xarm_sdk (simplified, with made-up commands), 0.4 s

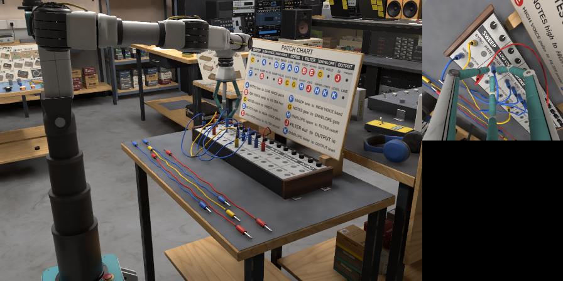R 639 50 131, 0 0 -100, 47 -88 0, 18, tips 0 -15 200, 13 8 199, -13 7 199. Base. Camera -19 -1448 607, 34 88 -34, 93 -37 -2
arm.set_servo_cartesian([638.9, 50.3, 131.3, 179.8, 0.0, 28.3])
arm.set_gripper_position(86)
arm.move_thumb(0.0, -15.0, 199.5)
arm.move_index(13.5, 7.8, 199.0)
arm.move_middle(-13.3, 7.3, 199.3)
base.move(0.0, 0.0, 0.0)

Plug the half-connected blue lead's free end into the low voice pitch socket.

arm.set_servo_cartesian([639.7, 50.1, 130.0, 179.9, 0.0, 28.2])
arm.set_gripper_position(26)
arm.move_thumb(0.0, -7.0, 199.5)
arm.move_index(8.8, 4.8, 199.0)
arm.move_middle(-7.1, 4.1, 199.3)
base.move(0.0, -0.1, 0.0)
